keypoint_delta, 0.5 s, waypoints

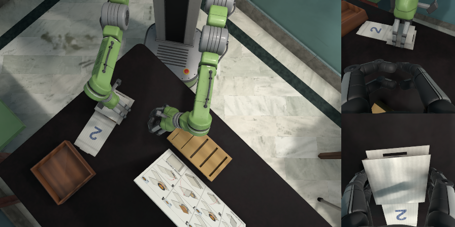R -253 1085 258, 0 100 0, 83 0 -55, 126, tips 19 -71 148, 18 73 147, -18 75 146, -18 -68 148. L -72 1000 183, -70 68 20, 27 0 96, 0, tips 0 0 147, 18 -11 108, -18 -11 108, -18 11 108. Base. Camera 1951, 1 98 19, 100 -1 0

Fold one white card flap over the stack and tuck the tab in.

R495498501515505485500495504t500502501i500497501m500495502r500502501 L500500500500500499500500499t500500500i500500500m500500501r500500500 B500500500
